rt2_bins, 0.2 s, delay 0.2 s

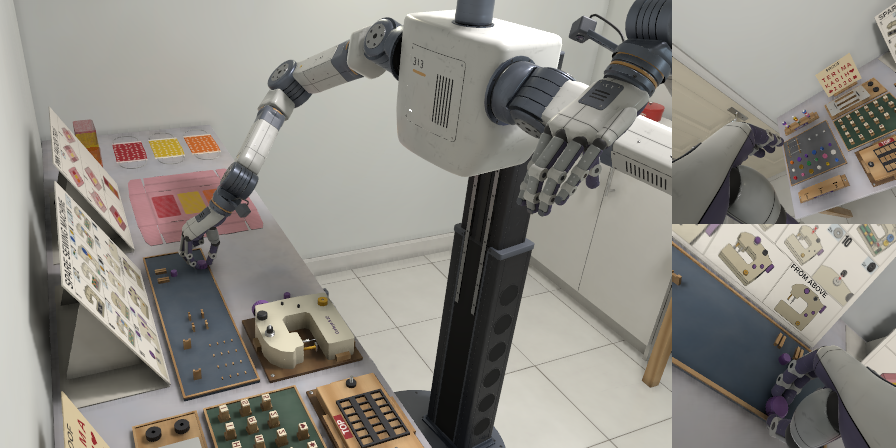R 495 -357 23, 0 0 -100, 99 -16 0, 18, tips 15 29 124, 24 62 125, 7 62 125, -10 40 59, -21 40 53. L 320 473 535, 0 0 -100, -100 0 0, 96, tips 15 12 123, 21 -106 124, 4 -106 125, -13 -107 122, -28 -104 102. Base. Camera 939 921 859, -48 -74 -48, -85 53 4

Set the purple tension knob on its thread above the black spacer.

0 128 153 150 128 128 133 247 128 128 128 128 128 128 128 128 128 128 128 128 128 128 128 128 128 128 128 128 128 0 128 128 128 128 128 128 128 128 128 128 128 128 128 128 128 128 128 128
